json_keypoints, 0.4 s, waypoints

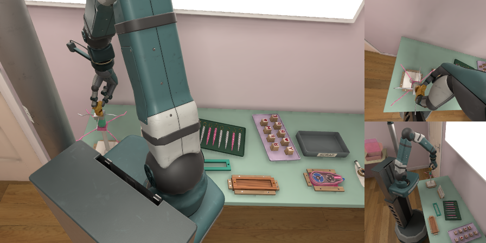R 186 401 283, -60 -3 -80, 80 4 -60, 16, tips 13 25 124, 16 68 125, 6 45 63. Base. Camera -183 -164 872, 58 37 -72, 59 -81 6
{"arm": {"points": [258.4, 404.5, 379.1, 171.9, 400.1, 294.1, 200.9, 401.7, 272.3], "thumb": [13.2, 24.9, 124.1], "index": [16.0, 67.8, 125.1], "middle": [6.5, 44.7, 63.0]}, "base": [0.0, 0.0, 0.000]}

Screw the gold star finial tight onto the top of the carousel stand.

{"arm": {"points": [250.0, 364.6, 377.6, 177.7, 400.5, 288.2, 193.2, 393.0, 275.3], "thumb": [21.4, 59.5, 110.0], "index": [21.0, 33.5, 110.2], "middle": [6.5, 44.7, 62.9]}}
